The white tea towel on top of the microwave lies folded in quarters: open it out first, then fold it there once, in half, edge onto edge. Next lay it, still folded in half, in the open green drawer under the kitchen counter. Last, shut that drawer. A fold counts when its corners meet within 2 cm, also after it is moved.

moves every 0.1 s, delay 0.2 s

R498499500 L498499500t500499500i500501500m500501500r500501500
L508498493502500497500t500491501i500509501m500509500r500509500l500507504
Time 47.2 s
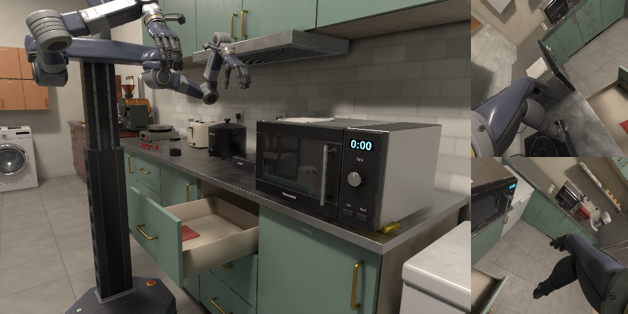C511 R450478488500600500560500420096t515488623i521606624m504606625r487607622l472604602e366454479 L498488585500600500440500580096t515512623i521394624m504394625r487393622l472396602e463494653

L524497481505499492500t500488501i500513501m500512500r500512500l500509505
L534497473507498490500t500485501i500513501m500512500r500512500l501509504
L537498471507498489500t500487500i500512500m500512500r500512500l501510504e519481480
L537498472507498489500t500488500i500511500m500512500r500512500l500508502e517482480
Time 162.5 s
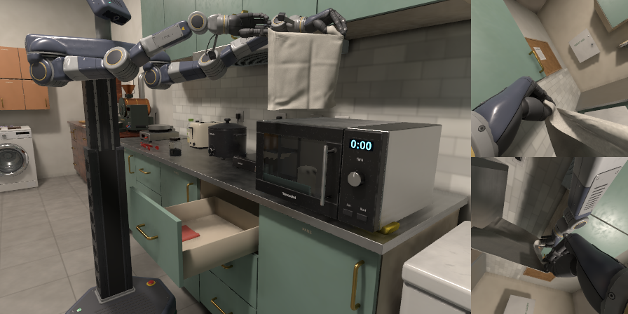C511 R526447514579518442561484578000t513542625i522550626m504551627r487547621l473549609e400472521 L588447516557567452439574529000t514460625i518449626m504451626r488453622l472451609e476467565

hold
R496498501509501501500 L497499500
R496497501519502502500
R496496501527504499500
R496497499532506497500
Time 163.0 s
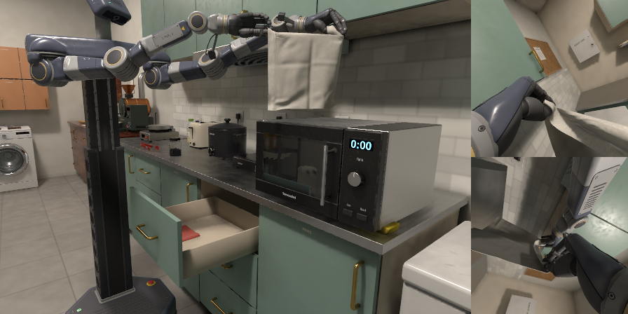C511 R526447514579522442561480576000t513542625i522550626m504551627r487547621l473549609e400471522 L587447516557567452439574529000t514460625i518449626m504451626r488453622l472451609e476467565

R496497499534506496500 L496499500
R495497499535506495500
R495498498535507495500
R496498498535507495500
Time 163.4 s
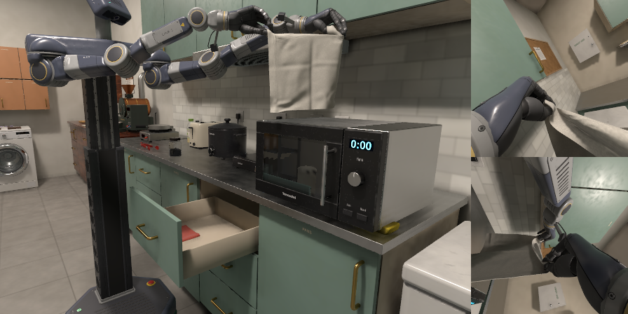C511 R526447514576547454565443550000t513542625i522550626m504551627r487547621l473549609e400470523 L587447516557566452439574529000t514460625i518449626m504451626r488453622l472451609e475468565

R496498499535507495500
R496498499535507496500
R496498499535506495500
R495499499535506495500 L496499500
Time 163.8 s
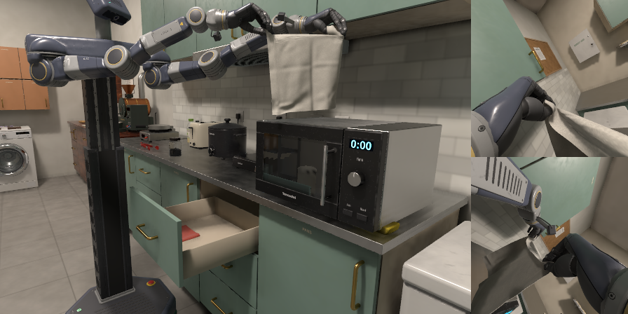C511 R526447513576560473564424512000t513542625i522550626m504551627r487547621l473549609e400471523 L587447516557567452439574529000t514460625i518449626m504451626r488453622l472451609e475468565

R495500497535507496500
R495499497535507496500
R495499499535507495500
R496501499535507495500
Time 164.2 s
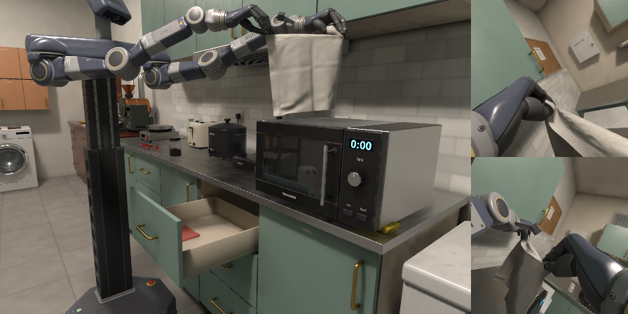C511 R526447513578563499558427465000t513542625i522550626m504551627r487547621l473549609e400472524 L587447516557566452439574529000t514460625i518449626m504451626r488453622l472451609e475468565

R496501499535506495500 L497499501
R495501499534506496500
R495500499529505497500
R496500499522504497500
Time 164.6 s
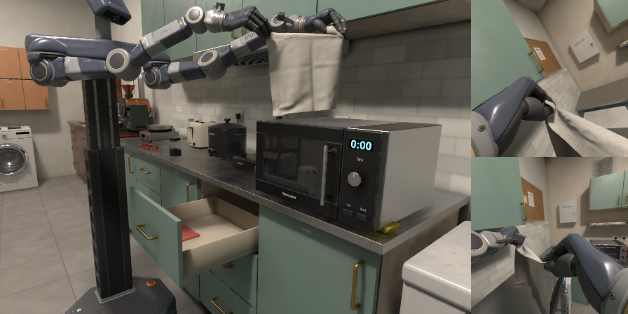C511 R525447513583551522548453426000t513542625i522550626m504551627r487547621l473549609e401473525 L587447516557566452439574529000t514460625i518449626m504451626r488453622l472451609e475468565

R496500500512503498500
hold
hold
R497499500500500500500
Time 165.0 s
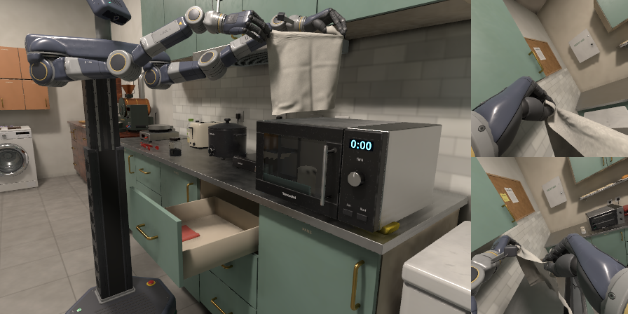C511 R525447513587539532542479412000t513542625i522550626m504551627r487547621l473549609e401473526 L587447516557567452439574529000t514460625i518449626m504451626r488453622l472451609e475468565

hold
hold
hold
hold
